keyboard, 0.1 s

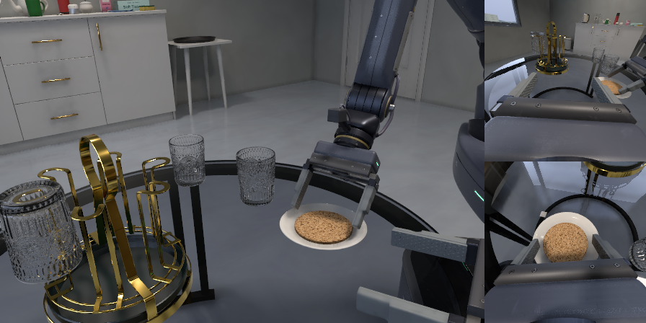R 131 346 581, -44 71 -56, -79 0 62, 106. L 139 256 316, -83 7 56, 56 3 83, 110. Camera 387, -2 39 92, 100 4 0

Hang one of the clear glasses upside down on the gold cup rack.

R> d5 r6 w14 k2 j1
